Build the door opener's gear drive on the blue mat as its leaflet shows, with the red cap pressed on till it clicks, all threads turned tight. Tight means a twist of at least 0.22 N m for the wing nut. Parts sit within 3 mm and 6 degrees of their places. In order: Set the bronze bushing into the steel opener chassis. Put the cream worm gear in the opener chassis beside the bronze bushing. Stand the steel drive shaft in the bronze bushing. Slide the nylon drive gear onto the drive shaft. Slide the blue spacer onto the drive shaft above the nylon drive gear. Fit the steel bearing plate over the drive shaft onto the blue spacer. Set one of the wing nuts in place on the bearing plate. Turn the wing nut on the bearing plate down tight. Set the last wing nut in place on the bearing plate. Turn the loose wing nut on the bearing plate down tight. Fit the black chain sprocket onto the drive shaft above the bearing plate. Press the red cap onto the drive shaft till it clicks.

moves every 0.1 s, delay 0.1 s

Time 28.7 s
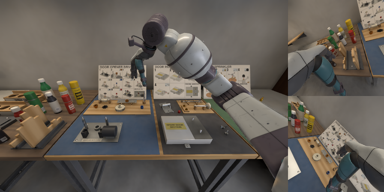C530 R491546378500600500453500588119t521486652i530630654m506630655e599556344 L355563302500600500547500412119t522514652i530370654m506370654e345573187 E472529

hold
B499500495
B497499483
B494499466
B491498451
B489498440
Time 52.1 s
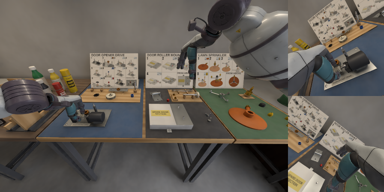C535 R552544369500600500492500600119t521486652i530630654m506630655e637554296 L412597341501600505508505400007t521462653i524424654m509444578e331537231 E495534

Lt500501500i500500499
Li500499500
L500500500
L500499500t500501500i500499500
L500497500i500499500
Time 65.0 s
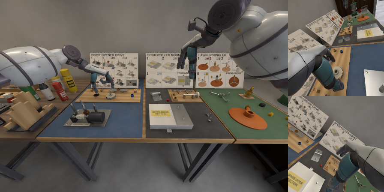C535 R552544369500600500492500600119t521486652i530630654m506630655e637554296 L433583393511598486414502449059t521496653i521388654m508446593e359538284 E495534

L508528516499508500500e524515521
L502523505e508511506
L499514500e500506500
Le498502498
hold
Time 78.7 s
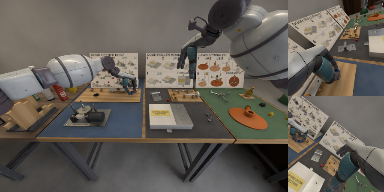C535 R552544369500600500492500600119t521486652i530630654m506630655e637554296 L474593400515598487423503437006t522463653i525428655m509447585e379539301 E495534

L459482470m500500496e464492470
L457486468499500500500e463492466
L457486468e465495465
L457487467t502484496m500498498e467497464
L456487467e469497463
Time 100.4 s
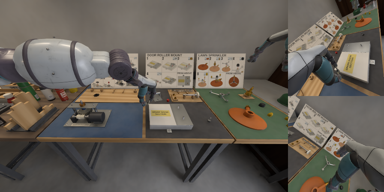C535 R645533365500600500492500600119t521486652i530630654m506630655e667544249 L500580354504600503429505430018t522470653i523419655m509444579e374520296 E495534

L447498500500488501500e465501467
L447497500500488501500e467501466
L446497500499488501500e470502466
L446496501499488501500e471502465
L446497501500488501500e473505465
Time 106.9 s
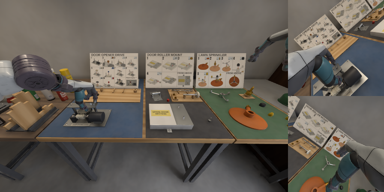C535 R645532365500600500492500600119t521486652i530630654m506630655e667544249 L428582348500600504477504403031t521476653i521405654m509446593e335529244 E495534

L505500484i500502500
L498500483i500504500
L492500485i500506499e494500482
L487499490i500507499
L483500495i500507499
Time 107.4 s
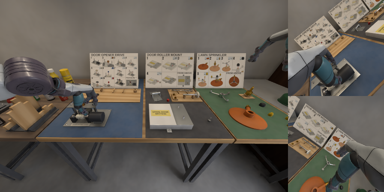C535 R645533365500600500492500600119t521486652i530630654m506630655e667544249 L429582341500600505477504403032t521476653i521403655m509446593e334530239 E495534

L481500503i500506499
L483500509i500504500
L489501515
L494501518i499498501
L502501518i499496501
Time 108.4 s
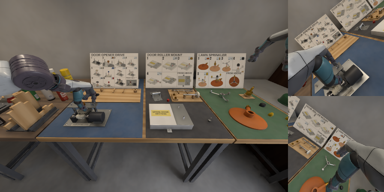C535 R645532365500600500492500600119t521486652i530630654m506630655e667544249 L426582349500600504477504403029t521476653i522408655m509446593e335530242 E495534

L511499487i499499500
L505500484i500502499
L497500484i500504499
L492500485i500505499
L487500490i500507500
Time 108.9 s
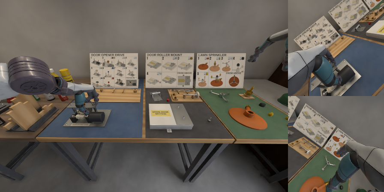C535 R645533365500600500492500600119t521486652i530630654m506630655e667544249 L430583342500600504477504403032t521476653i521402655m509446593e334529241 E495534

L483500495i500507500
L481500503i499507500
L483501509
L489501515
L494501518i499498500
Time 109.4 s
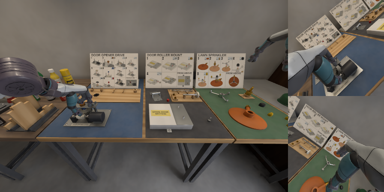C535 R645532365500600500492500600119t521486652i530630654m506630655e667544250 L422582341500600504476504403027t521476653i522412655m509446593e332532234 E495534

L502501518i499496500e505492514
L508501516i498494500e506493518
L513500512i498493500e506495518
L516500506i498494500e506495516
L517500498i499496500
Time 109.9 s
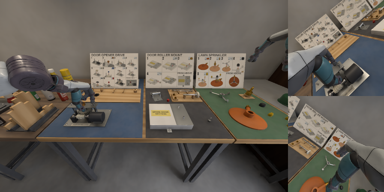C535 R645533365500600500492500600119t521486652i530630654m506630655e667544249 L424583349500600504477504403028t521476653i522410654m509446593e334530241 E495534

L516499492
L511499487
L505500484
L498500484i500503500
L492500485i500505500
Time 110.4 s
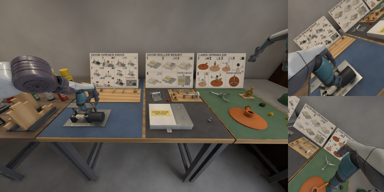C535 R645533365500600500492500600119t521486652i530630654m506630655e667544249 L430582344500600504477504403031t521476653i521403655m509446593e335529242 E495534

L487500490i500506500
L483500495i500508500
L481501503i499507499
L483501509
L488501514
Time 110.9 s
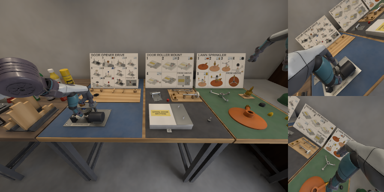C535 R645532365500600500492500600119t521486652i530630654m506630655e667544250 L424582340500600505476504403028t521476653i522410655m509446593e332531235 E495534

L494500518i499498500
L502500518i499496500e505494515
L508501516i498495501e506491517
L513501510i498493501e506495517
L515500504i498494501e505497514
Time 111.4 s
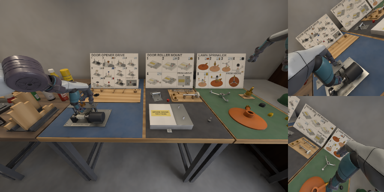C535 R645533365500600500492500600119t521486652i530630654m506630655e667544250 L423583348500600504477504403027t521476653i522411654m509446593e334530241 E495534

L511500500i498495500
hold
hold
Li499501500
hold
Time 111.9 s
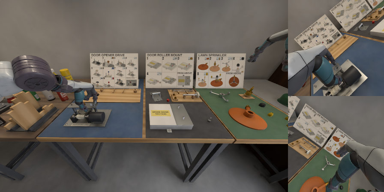C535 R645533365500600500492500600119t521486652i530630654m506630655e667544249 L426583348500600504477504403031t521476653i521405655m509446593e335529243 E495534

L503499499i499502500
L504499498i500503499
L505500496
L506500494i500504499
L506499492
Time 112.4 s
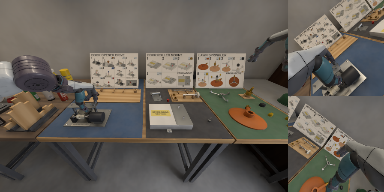C535 R645533365500600500492500600119t521486652i530630654m506630655e667544249 L428583347500600504478504403031t521476653i521404655m509446593e335529243 E495534

L506499491i500506500
L505499491i500508500
L504499491i501511499
L504500491i501514499
L503500492i502517498
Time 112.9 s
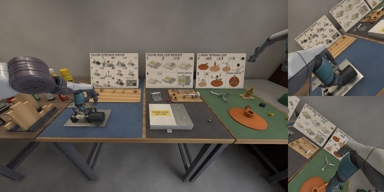C535 R645533365500600500492500600119t521486652i530630654m506630655e667544249 L428583344500600505478504402034t521476653i520398655m509446593e335529241 E495534

L503500492i502520498
Li503522498
L503500493i503525497
Li503527497
Li504529496
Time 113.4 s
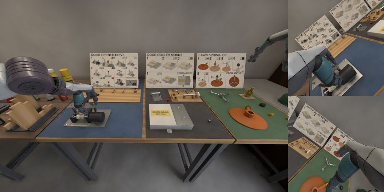C536 R645533365500600500492500600119t521486652i530630654m506630655e667544249 L428583343500600505478505402035t521476653i520396655m509446593e334530240 E495534

Li504531496
Li505533495
Li505534494
Li505536493
Li505537493
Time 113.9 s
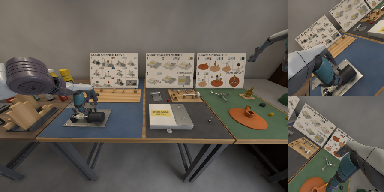C536 R645533365500600500492500600119t521486652i530630654m506630655e667544249 L428583343500600505478505402034t521476653i520399655m509446593e334530240 E495534

Li506538492
L503499492i506539492
Li506540491
Li506540491
Li506541490
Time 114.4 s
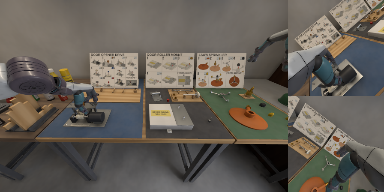C536 R645533365500600500492500600119t521486652i530630654m506630655e667544248 L429583344500600505478505403032t521476653i521402655m509446593e334530240 E495534

hold
hold
Li507541489
L502500492t500505500i506537491
L502500496t500506500i506535491
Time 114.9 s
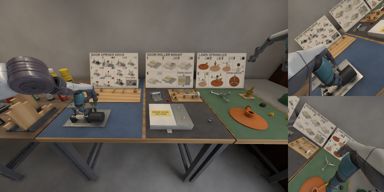C536 R645533365500600500492500600119t521486652i530630654m506630655e667544248 L429583344500600505478505403033t521477653i521403655m509446593e335530240 E495534

L502499501
L503499505
L504498507i504528492
L504495508i503522494e504495509
L504491508i502515496e504492508
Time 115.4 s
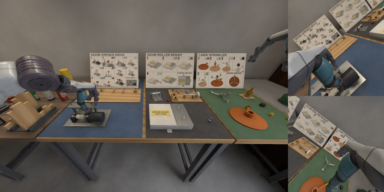C536 R645533365500600500492500600119t521486652i530630654m506630655e667544249 L429583349500600504478504403029t521482653i523419652m509446593e336529244 E495534

L502484504i501508498
L503479501i500501500
L513477499500502500500i499491502
L526479499500503500500i497479504
L541489498500504500500i497479504e514486526
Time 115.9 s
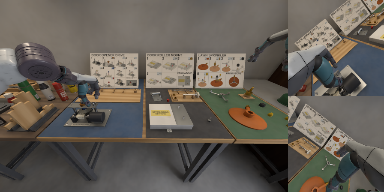C535 R645532365500600500492500600119t521486652i530630654m506630655e667544250 L434574351500600504475504403028t521482653i524422652m509446593e338525249 E495534

L550500498500505500500i498485502e518488533
L553505497500505500500e521489536
L552504497500505500500i500497500
L552505497500505500500
L553505497500505499500e527494537
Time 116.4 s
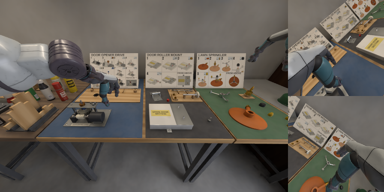C535 R645532365500600500492500600119t521486652i530630654m506630655e667544250 L460573349500600504467504406038t521482653i521402655m509446593e348519266 E495534

L553505497500506499500e530492536
L552504497500506500500e533492536
L552505496500505500500e533494535
L552505496500505499500e536496534
L553505497500505499500e537497533
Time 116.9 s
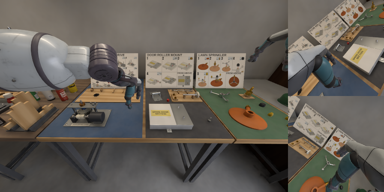C535 R645533365500600500492500600119t521486652i530630654m506630655e667544250 L488576347500600503458503409038t521482653i522402655m509446593e365515286 E495534

L553505497500505499500e539499532
L553505497500505499500e540500530
L552504497500506499500e541498527
L552504497501506500500e543499526
L552504496501505500500e544499524
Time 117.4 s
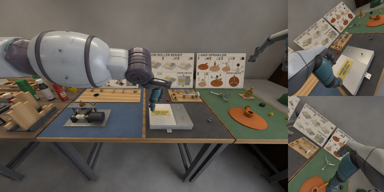C535 R645533365500600500492500600119t521486652i530630654m506630655e667544249 L517579346501600503449503414038t521482653i522402655m509446593e386514302 E495534

L552506496500505499500e545502522
L552505497500505499500e544504520
L552505497500505499500e545504518
L553504497501505499500e545504516
L553504497501506499500e547505514
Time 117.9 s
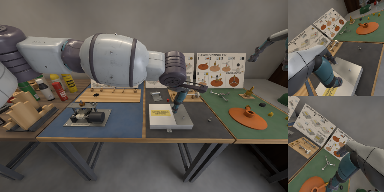C535 R645532365500600500492500600119t521486652i530630654m506630655e667544250 L545581344502600502442503419038t521482653i522402655m509446593e411514314 E495534

L552504497500506499500e547503511
L552505497500505499500e548503509
L552505497501505499500
L552504497501505499500
L551506497501505499500
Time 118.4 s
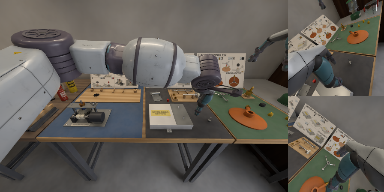C535 R645533365500600500492500600119t521486652i530630654m506630655e667544249 L573584343502600502434503425038t521482653i522402655m509446593e437516320 E495534

L543514498501504499500e538527505
L533523498500503499500e528546506
L518527500500502499500e514550505
L505525501e503533502
L499514501e498515501
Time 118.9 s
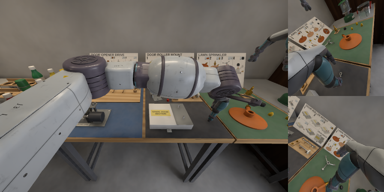C535 R645532365500600500492500600119t521486652i530630654m506630655e666544249 L591593341502600501429503429038t521482653i522402655m509446593e455533322 E495534

hold
hold
hold
L500501500
hold
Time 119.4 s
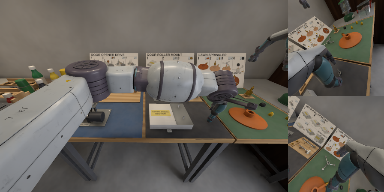C535 R645532365500600500492500600119t521486652i530630654m506630655e667544250 L591596342503600502429504429038t521482653i522402655m509446593e455536323 E495534

L500504500t500496500i500503500
L500512501t500494500i500505500
L500516502i500505500
L500515501501499500500t500496500i500505500e501515500
L500509501t500497500i501505500e501514500
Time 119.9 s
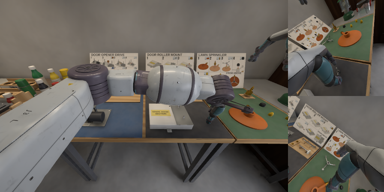C535 R645532365500600500492500600119t521486652i530630654m506630655e667544250 L591600342503600502430504429031t521477653i522407655m509446593e455539323 E495534

L500505499500500500500t500497500i501505500
L500501500t500496500i500505500
Lt500496500i500505500
Lt500496500i500505500
Lt500496500i501505500
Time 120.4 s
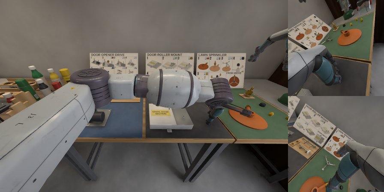C535 R645532365500600500492500600119t521486652i530630654m506630655e667544250 L591602342503600503430504429022t521472653i522414655m509446593e455543323 E495534

Lt500496500i501505500
Lt500499500i500502500
Lt500495499i500506499m500500498
Lt501490498i501510497m500501496
Lt501488498i502511497
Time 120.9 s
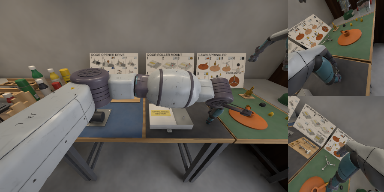C535 R645532365500600500492500600119t521486652i530630654m506630655e667544250 L591602342503600503430504429018t521470653i523418655m509446591e455543323 E495534

L500494500t501487497i502513497m500500496
L500484500i502512497m500500496
L498471500m500500496
L496461500m500500496e496475499
L484461501500499500500
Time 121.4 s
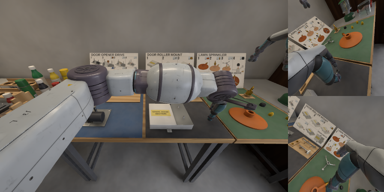C535 R645532365500600500492500600119t521486652i530630654m506630655e667544250 L590594342503600503430504429017t521469653i523418655m509446585e455540323 E495534

L466471502500497500500m500500496
L452485503500496500500
L447491504499496500500m500499497e450492497
L445495504499495501500
L445495504499495501500
